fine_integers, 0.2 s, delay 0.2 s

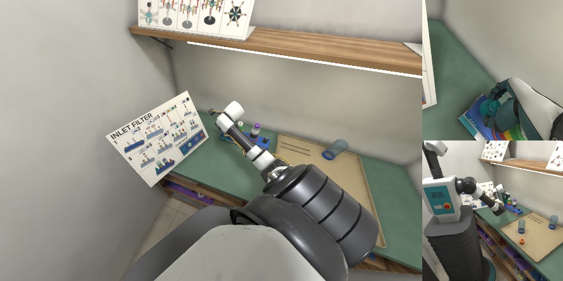R 463 -496 78, -1 0 -100, 71 -70 0, 36, tips 15 20 124, 24 71 125, 6 71 125, -10 43 56, -22 42 51. Base. Head -38 50. Camera 59 -51 669, 49 -39 -77, -62 -79 1
46274,-49634,7763,-28990,-12081,135,3650,1486,1976,12424,2378,7133,12530,625,7118,12540,-1036,4319,5572,-2209,4208,5109,0,0,0,-6640,8724

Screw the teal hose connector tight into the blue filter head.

46100,-49618,7822,-21949,-22430,20,3657,1470,2103,12410,2379,7217,12530,626,7199,12538,-1025,4179,6148,-2134,3931,5548,-3,-1,2,-6641,8724
